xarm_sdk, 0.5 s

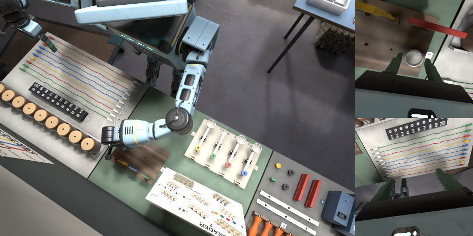R 362 -338 381, 0 0 -100, 0 -100 0, 110. L 553 91 48, 0 0 -100, -1 -100 0, 58. Base. Camera 584 440 1107, -27 -15 -95, -48 88 0
right.set_servo_cartesian([361.9, -337.6, 380.7, -179.9, 0.0, 0.0])
right.set_gripper_position(850)
left.set_servo_cartesian([553.0, 91.3, 47.6, -180.0, 0.2, -0.6])
left.set_gripper_position(450)
base.move(0.0, 0.0, 0.0)

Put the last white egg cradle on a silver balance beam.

right.set_servo_cartesian([361.5, -337.4, 380.8, -179.9, -0.1, 0.0])
left.set_servo_cartesian([553.1, 91.6, 36.4, -180.4, -0.1, -0.7])
left.set_gripper_position(126)
base.move(-0.2, 0.1, 0.0)
